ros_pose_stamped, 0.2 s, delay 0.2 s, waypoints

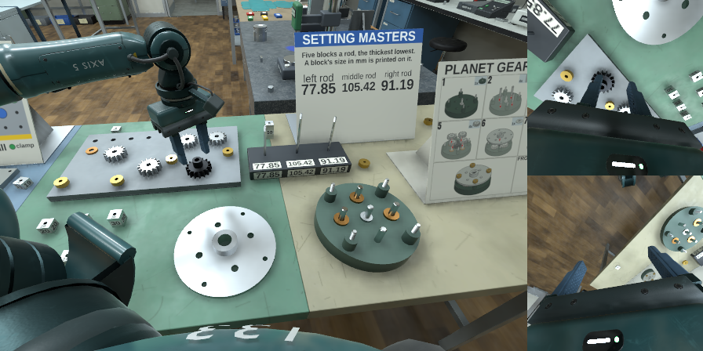R 382 -291 334, 0 0 -100, 0 100 0, 110. L 390 385 113, 0 -2 -100, -96 28 0, 44. Base. Head 30 43. Camera 101 42 444, 63 37 -69, 51 -86 0
right_pose: {position: {x: 0.3822, y: -0.2912, z: 0.3342}, orientation: {x: 0.000, y: 1.000, z: 0.000, w: 0.000}}
right_gripper: {position: 0.1100}
left_pose: {position: {x: 0.3895, y: 0.3846, z: 0.1128}, orientation: {x: 0.600, y: -0.800, z: 0.005, w: 0.006}}
left_gripper: {position: 0.0443}
base: {forward: 0.0000, left: 0.0000, turn_left: 0.000}
head: {pan: 0.532, tilt: 0.756}

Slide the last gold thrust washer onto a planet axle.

right_pose: {position: {x: 0.3821, y: -0.2912, z: 0.3344}, orientation: {x: 0.000, y: 1.000, z: 0.000, w: 0.000}}
left_pose: {position: {x: 0.3721, y: 0.4973, z: 0.1133}, orientation: {x: 0.601, y: -0.799, z: 0.003, w: 0.004}}
base: {forward: -0.0005, left: 0.0002, turn_left: 0.000}
head: {pan: 0.531, tilt: 0.755}
